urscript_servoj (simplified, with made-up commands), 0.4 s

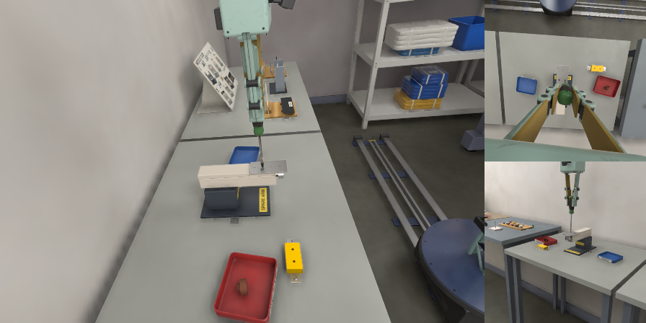R joints -9 44 81 0 55 -167, 909 143 311, -1 0 -100, 7 100 0, 30. Torso joints 216. Camera 882 706 570, 11 -80 -58, -99 -6 -11
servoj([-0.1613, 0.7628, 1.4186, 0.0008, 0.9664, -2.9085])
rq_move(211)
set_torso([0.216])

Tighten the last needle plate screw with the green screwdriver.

servoj([-0.1595, 0.7652, 1.4330, 0.0061, 0.9416, -2.5357])
rq_move(223)
